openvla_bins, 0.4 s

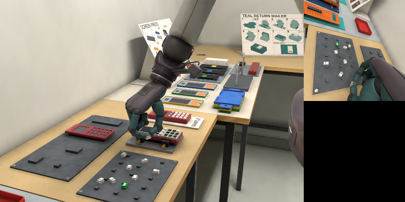R -13 91 801, 5 95 31, -84 21 -50, 2, tips 17 34 106, 19 57 108, 7 45 63, -10 42 56, -22 41 51. Base. Camera 385, 1 -95 -31

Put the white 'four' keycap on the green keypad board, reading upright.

150 120 154 129 57 98 0 128 128 128 128 128 128 128 128 128 128 128 128 128 128 128 128 128 128
